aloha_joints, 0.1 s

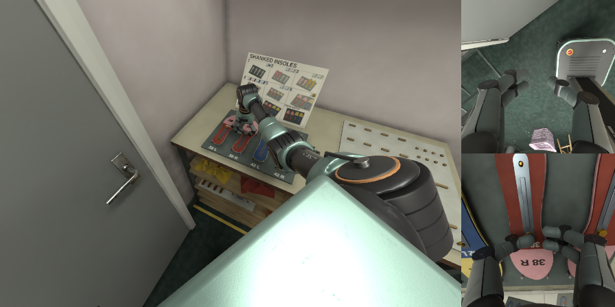R joints 40 25 51 19 -94 -42, 582 -469 869, 0 0 -100, 89 45 0, 11, tips 0 -14 127, 12 14 131, -12 14 131. L joints -38 9 128 0 -92 89, 206 291 774, -3 12 -99, -11 -99 -12, 30, tips 0 24 145, 12 -23 147, -12 -23 147. Torso joints 758. Base. Head -36 52. Camera 110 -43 1513, 50 -36 -79, -59 -81 0
[-0.664, 0.156, 2.230, 0.000, -1.598, 1.558, 0.24, 0.000, 0.024, 0.145, 0.012, -0.023, 0.147, -0.012, -0.023, 0.147, 0.705, 0.445, 0.898, 0.336, -1.649, -0.740, 0.08, 0.000, -0.014, 0.127, 0.012, 0.014, 0.131, -0.012, 0.014, 0.131, 0.758, 0.000, 0.000, 0.000, -0.630, 0.908]

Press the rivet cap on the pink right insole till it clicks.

[-0.664, 0.156, 2.232, 0.000, -1.600, 1.558, 0.24, 0.000, 0.024, 0.145, 0.012, -0.023, 0.146, -0.012, -0.023, 0.146, 0.705, 0.446, 0.912, 0.340, -1.664, -0.737, 0.10, 0.000, -0.016, 0.131, 0.012, 0.014, 0.131, -0.012, 0.014, 0.131, 0.757, 0.000, 0.000, 0.000, -0.629, 0.908]
